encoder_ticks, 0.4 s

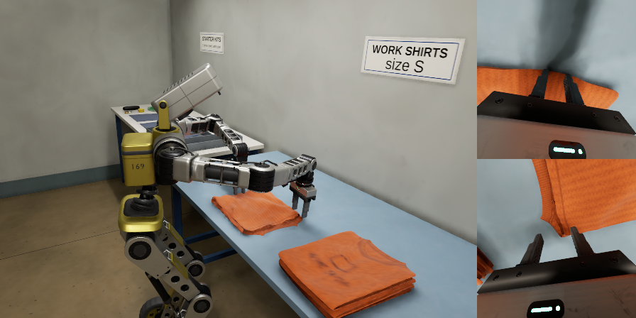R joints 87 30 -94 69 -87 83 -155, 546 -170 55, -2 7 -100, -25 97 7, 54. L joints 85 40 -101 116 80 -79 2, 368 128 16, 0 0 -100, 97 25 0, 31. Torso joints 355. Base. Camera 10 -1324 724, 22 91 -34, 97 -23 2
3038,2384,982,2835,1062,2990,284,54,3014,2504,899,3373,2957,1149,2072,31,355,0,0,2048

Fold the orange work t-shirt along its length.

3038,2383,982,2833,1062,2991,284,54,3011,2547,891,3394,2950,1150,2052,31,354,0,0,2048
